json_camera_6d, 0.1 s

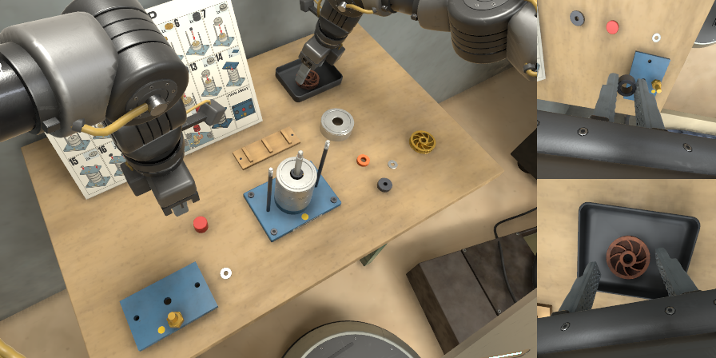R 101 -265 949, -22 33 92, 64 -66 39, 67. L -135 30 571, -3 49 87, 50 76 -41, 21. Camera 739, 3 -49 -87
{"right": {"position": [0.101, -0.265, 0.949], "rotation": [-0.738, -0.672, 0.061, 0.636, -0.664, 0.393], "gripper": 0.067}, "left": {"position": [-0.135, 0.030, 0.571], "rotation": [0.866, -0.423, 0.266, 0.499, 0.762, -0.413], "gripper": 0.021}}

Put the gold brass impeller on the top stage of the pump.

{"right": {"position": [0.129, -0.254, 0.928], "rotation": [-0.804, -0.593, 0.043, 0.553, -0.719, 0.421], "gripper": 0.067}, "left": {"position": [-0.134, 0.030, 0.570], "rotation": [0.866, -0.423, 0.266, 0.499, 0.761, -0.413], "gripper": 0.010}}
